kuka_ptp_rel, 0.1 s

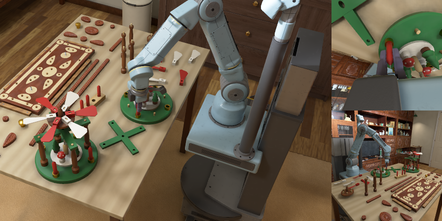R joints -18 21 27 118 -27 52 -6, 381 265 73, 0 0 -100, 71 -71 0, 12. Torso joints 372. Base. Camera -42 1327 1163, 20 -69 -69, -93 -35 8

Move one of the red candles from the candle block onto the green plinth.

PTP_REL {A1 -0.39, A2 -0.23, A3 -0.23, A4 0.08, A5 -0.47, A6 0.28, A7 0.38}
GRIP(27.1)
